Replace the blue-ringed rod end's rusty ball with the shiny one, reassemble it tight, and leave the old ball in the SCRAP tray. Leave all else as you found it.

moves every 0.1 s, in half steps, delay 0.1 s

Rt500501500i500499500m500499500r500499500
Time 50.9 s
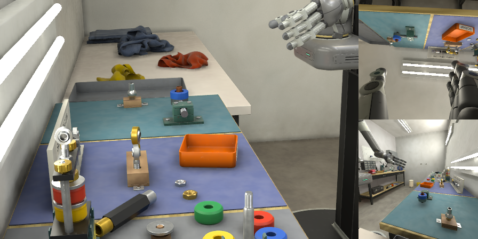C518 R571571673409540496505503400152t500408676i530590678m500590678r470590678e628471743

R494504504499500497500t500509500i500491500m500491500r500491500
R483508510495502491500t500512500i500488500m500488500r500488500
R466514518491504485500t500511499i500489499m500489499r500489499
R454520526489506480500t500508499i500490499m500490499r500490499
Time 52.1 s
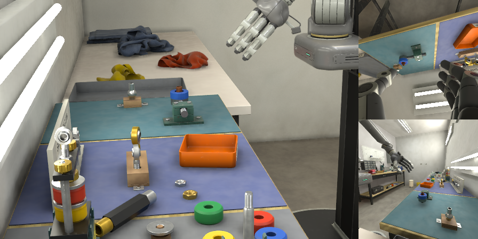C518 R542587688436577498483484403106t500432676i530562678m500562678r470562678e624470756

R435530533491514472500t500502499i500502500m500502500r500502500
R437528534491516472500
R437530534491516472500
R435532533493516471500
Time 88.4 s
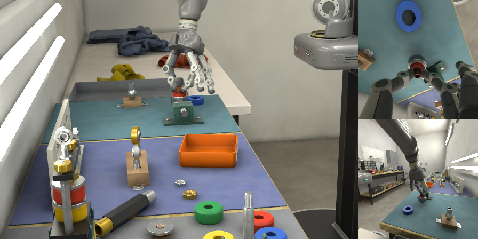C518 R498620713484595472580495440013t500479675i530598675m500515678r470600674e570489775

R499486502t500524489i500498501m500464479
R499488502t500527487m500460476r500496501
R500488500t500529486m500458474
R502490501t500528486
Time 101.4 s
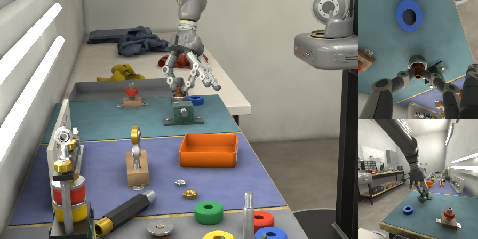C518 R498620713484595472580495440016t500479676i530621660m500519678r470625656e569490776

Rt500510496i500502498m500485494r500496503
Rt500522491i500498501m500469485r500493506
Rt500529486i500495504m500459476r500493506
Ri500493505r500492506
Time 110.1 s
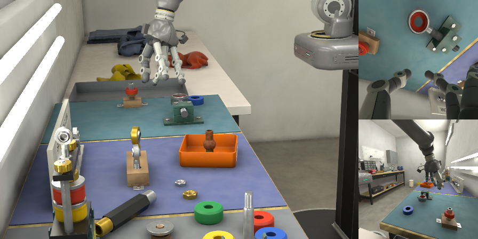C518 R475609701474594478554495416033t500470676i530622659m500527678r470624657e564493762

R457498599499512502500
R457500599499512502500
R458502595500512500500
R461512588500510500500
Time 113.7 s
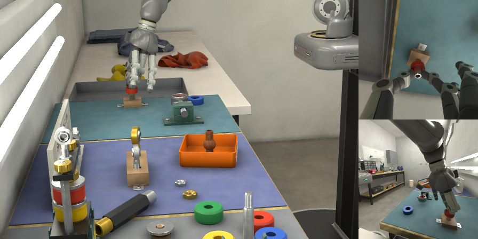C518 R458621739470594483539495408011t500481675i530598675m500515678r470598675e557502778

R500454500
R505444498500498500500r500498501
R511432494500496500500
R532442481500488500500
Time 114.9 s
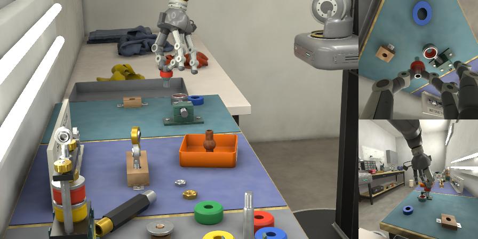C518 R490604718479594472573496432011t500481675i530595677m500515678r470595676e576486779

R543502473498484499500
R524502484500490500500
R510500493
hold
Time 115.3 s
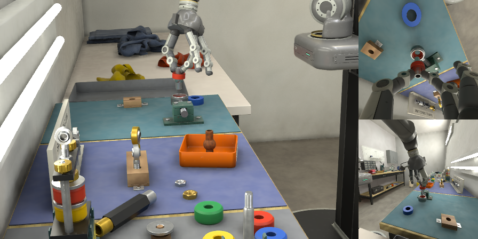C518 R498604713482594470580496440011t500481675i530595677m500515678r470595676e579484779

hold
R499500502498500499500
hold
hold
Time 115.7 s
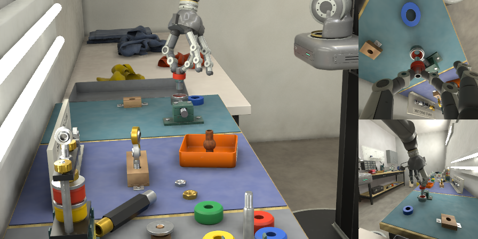C518 R498604713482593469580495440011t500481675i530595677m500515678r470595676e579484779

R499516502497500501500
R499536502495500502500
R499546502495500502500
R501544503
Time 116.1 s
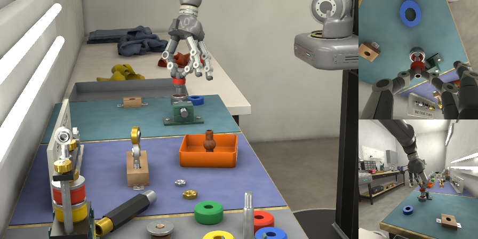C518 R498610713482593467580494440011t500481675i530595677m500515678r470595676e576486781

R502538501
R500532500
R500520500
R502510501
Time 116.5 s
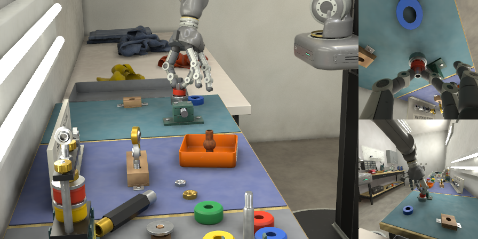C518 R498618713481592466580494440011t500481675i530595677m500515678r470595676e571490782

R502506501
R500508500
R500510500
R500510500
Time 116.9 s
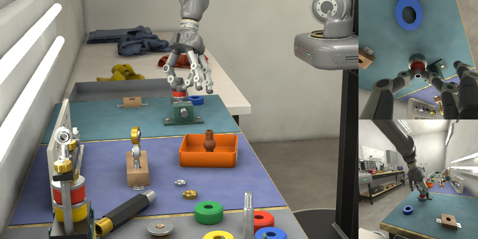C518 R498619713481592466580494440011t500481675i530595677m500515678r470595676e570491781

R500508500
hold
hold
R500506500t500519492m500466484r500499500
Rt500503502i500498500m500489497r500498500
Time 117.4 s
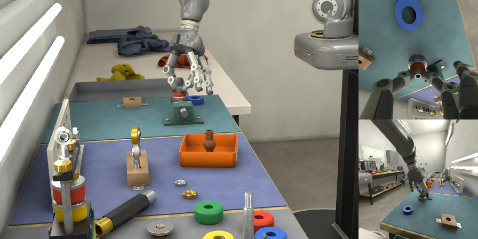C518 R498620713481592466580494440011t500481675i530595677m500515678r470595676e570491781

Rt500467509i500497501m500528508r500497501
Rt500442505i500497501m500560504r500497501
Rt500437499i500498501m500562502
Rt500453494
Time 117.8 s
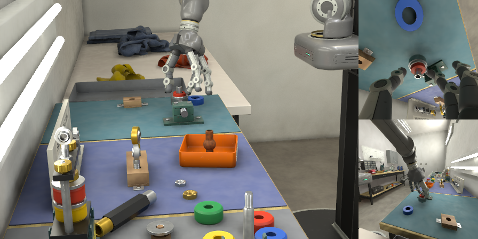C518 R498621713481592466580494440083t500445684i530592677m500551686r470592677e570491781

Rt500475493m500525494
Rt500487495m500517495
Rt500491496
R500490500t500503498i500491500m500494498r500490500
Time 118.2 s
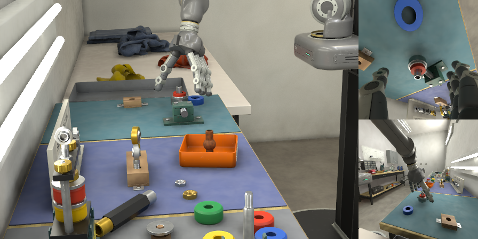C518 R498621713481592466580494440152t500411677i530591678m500587679r470591678e569491781

R500472500t500510499i500487500m500489499r500487500
R506464511504496500500i500488500m500489500r500488500e527480494
R512470532512490497500t500509499i500489500m500489500r500488500
R518482543519486495500t500507499i500489500m500488500r500488500
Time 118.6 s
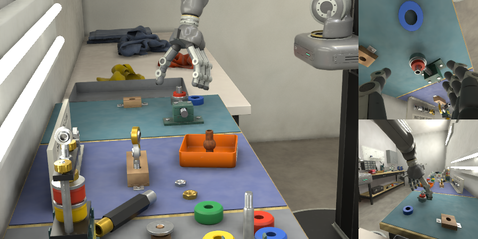C518 R499615715482593468581496442134t500419676i530577678m500577678r470577678e573489781

R522492549523484493500t500507500i500489500m500488500r500488500
R523498552524482491500t500507500i500489500m500489500r500488500
R523500552524482491500t500508500i500489500m500488500r500488500
R523502552524482491500t500508500i500488500m500488500r500488500
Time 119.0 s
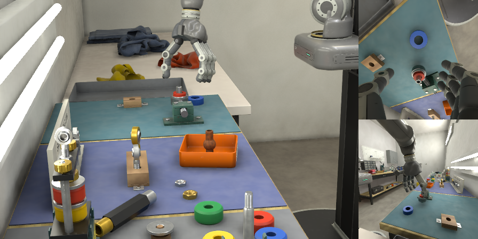C518 R504614726490598482588500452112t500427676i530564678m500562678r470562678e577485779

R523506552522482490500t500509500i500488500m500489500r500489500
R520520544519484491500t500510500i500495500m500495500r500495500
R515540535517488492500t500510500i500495500m500496500r500496500
R510554522511494494500t500511500i500497500
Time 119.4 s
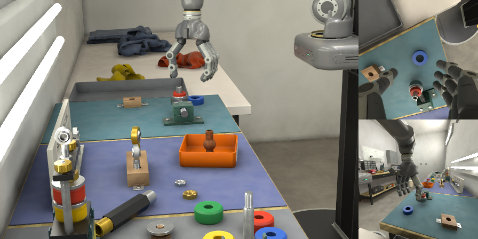C518 R508616737498600496593501464091t500437676i530553678m500551678r470552678e577485777

R505556509t500499500i500499500m500499500r500499500
R503550503t500506500i500495500m500495500r500495500
R500542500500498500500t500502500i500499500m500499500r500499500
R500528500t500504500
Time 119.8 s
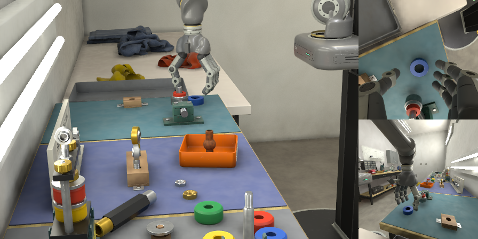C518 R510628739500600500594500465082t500443676i530549678m500548678r470548678e570489777

R500512500t500504500
Rt500507500i500496500m500497500r500497500
Rt500517498i500491499m500492499r500491499
Rt500501500i500501500m500501500r500501500
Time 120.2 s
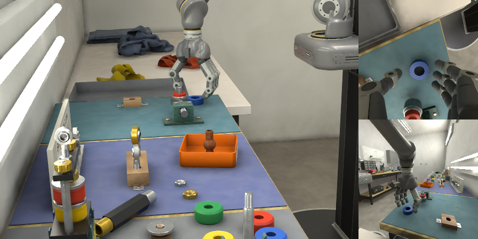C518 R509631739500600500594500466075t500448676i530547678m500547678r470547678e568491777

R500506500t500504500i500494500m500494500r500494500
R502520501t500509500i500488500m500488500r500489500
R502526501t500512500i500488500m500488500r500488500
R502522501t500512500i500488500m500488500r500488500
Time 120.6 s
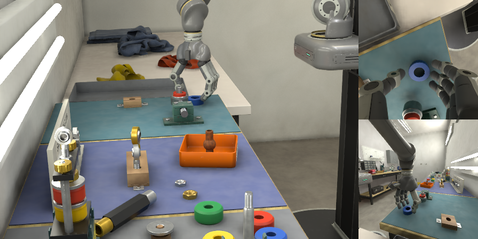C518 R510633739500600499594500466057t500457676i530538678m500538678r470538678e567492777

R500514500502500501500t500508500i500488500m500502500r500489500
Rt500499500i500488500r500489500
R500506500i500488500r500489500
Rt500506498i500499499m500496499r500499499
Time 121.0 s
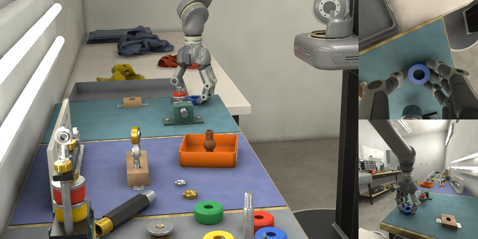C518 R510636739500600500594500466054t500462676i530525678m500540678r470525678e565493776

Rt500520495i500496498m500490498r500497498
R500500500t500532490i500492496m500485497r500492496
Rt500533488i500487495m500482496r500488495
Rt500531489i500486495m500480496r500486496
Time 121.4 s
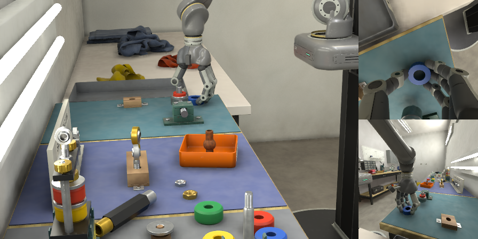C518 R510636739500600500594500466050t500465675i530525678m500539678r470525677e565494776

Ri500485495
hold
R500490500
R500474500
